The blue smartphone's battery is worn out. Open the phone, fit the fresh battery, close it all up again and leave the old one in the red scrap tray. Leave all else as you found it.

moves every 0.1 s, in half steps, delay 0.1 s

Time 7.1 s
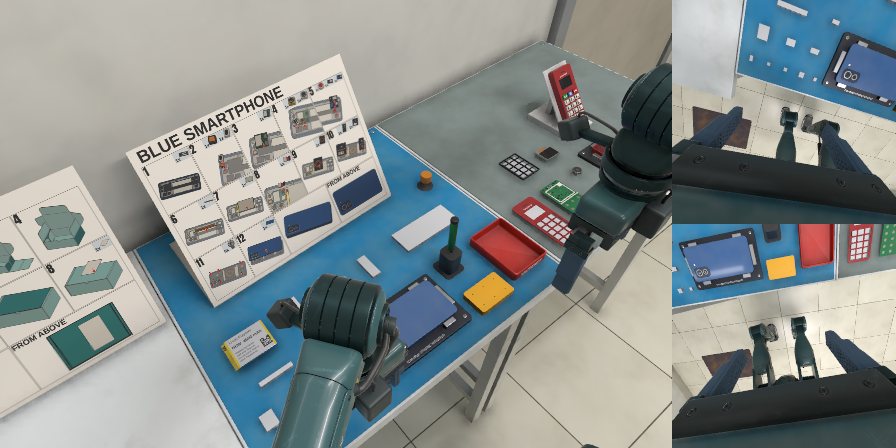C548 R572627340500600500577500564110e633590378 L498648303500600500577500564110e481609232

hold
R500496500 L500496500
R500484500e500484500 L500484500e500484500
R500468500e500468500 L500468500e500468500
R500456500e500456500 L500456500e500456500
R500448500e498452499 L500448500e502454501
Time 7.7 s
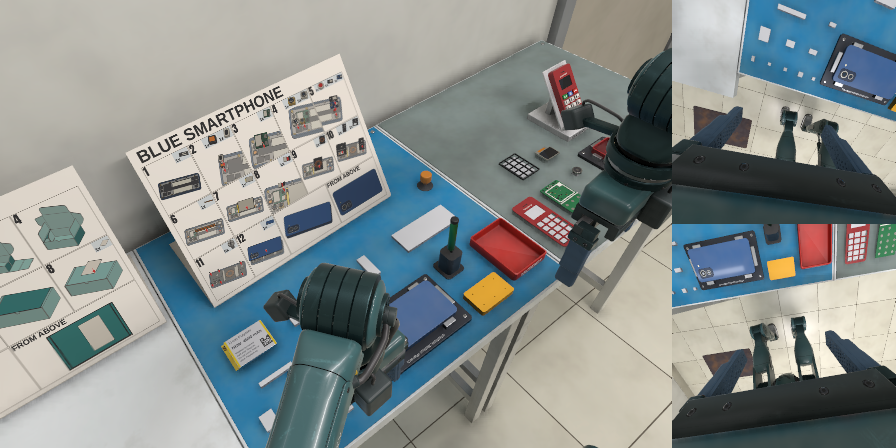C548 R572622340500600500577500564110e633586378 L498643303500600500577500564110e481606232

R500448500e498452499 L500448500e502454501
R500452500e500454500 L500452500e500454500
R500454500e500456500 L500454500e500454500
R500458500e500458500 L500458500e500456500
R500462500e500460500 L500462500e500460500
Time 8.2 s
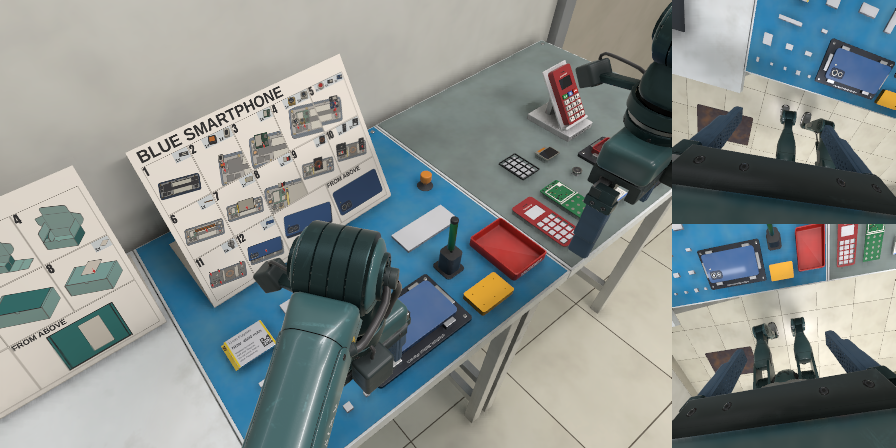C548 R572609340500600500577500564110e633574378 L498630303500600500577500564110e481593232

R500462500e500460500 L500462500e500460500
R500462500e500460500 L500462500e500460500
R500468500e502462501 L500468500e498462499
R500482500e500474503 L500482500e500474497
R500494500
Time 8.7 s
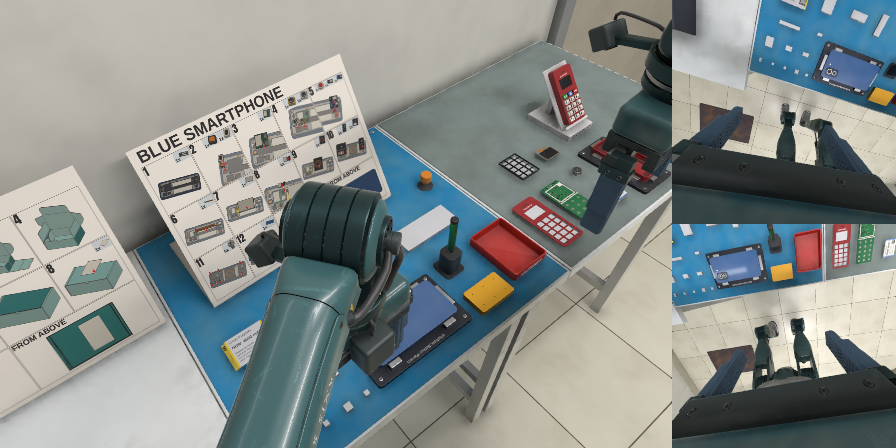C548 R572599340500600500577500564110e633562378 L498620303500600500577500564110e481582232

hold
hold
hold
hold
B502502502
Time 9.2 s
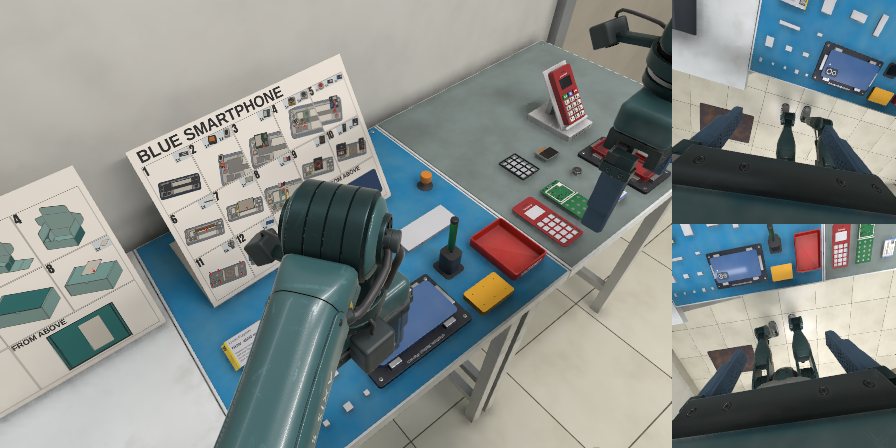C548 R572599340500600500577500564110e633562378 L498620303500600500577500564110e481582232

B508507506
B516515511
B524522516
B530528521
B534532525
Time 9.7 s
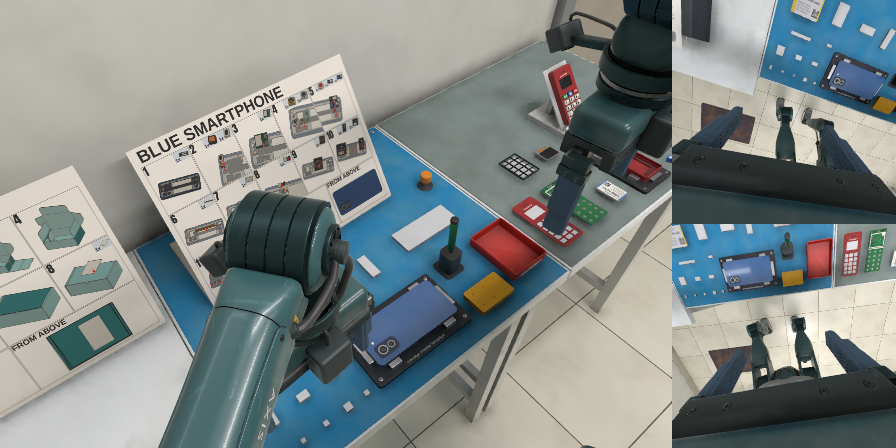C548 R559599339500600500574500567110e622562380 L487620300500600500574500567110e474582229

B536534527
B537535527
B537534527
B534532525
B529528522
